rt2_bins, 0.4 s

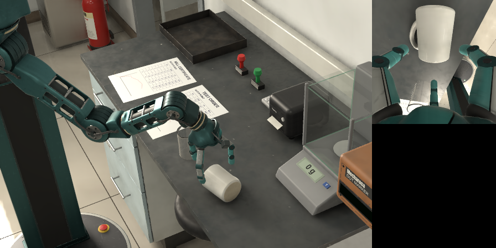R 457 446 79, 8 4 -100, -27 -96 -5, 115, tips 0 -66 152, 57 33 152, -57 33 152. Camera 1718 -141 1278, -74 31 -60, 44 90 -8

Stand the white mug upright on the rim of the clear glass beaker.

0 128 128 105 126 129 124 74 128 131 129 124 126 128 131 127 129
